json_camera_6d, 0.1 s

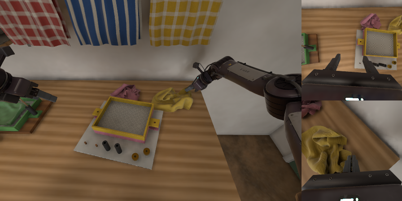R 226 -69 811, -45 35 82, 56 -61 56, 2. L -384 -11 474, 17 30 94, 97 11 -21, 69. Base. Head 0 47. Camera 595, 0 -68 -73
{"right": {"position": [0.226, -0.069, 0.811], "rotation": [-0.693, -0.716, -0.082, 0.560, -0.607, 0.564], "gripper": 0.002}, "left": {"position": [-0.384, -0.011, 0.474], "rotation": [0.169, -0.947, 0.272, 0.971, 0.113, -0.212], "gripper": 0.069}, "base": [0.000, 0.000, 0.000], "head": [-0.001, 0.820]}

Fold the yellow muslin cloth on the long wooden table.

{"right": {"position": [0.225, -0.077, 0.799], "rotation": [-0.693, -0.716, -0.081, 0.560, -0.606, 0.564], "gripper": 0.000}, "left": {"position": [-0.384, -0.011, 0.474], "rotation": [0.170, -0.947, 0.272, 0.971, 0.113, -0.211], "gripper": 0.069}, "base": [0.000, 0.000, 0.000], "head": [-0.001, 0.820]}
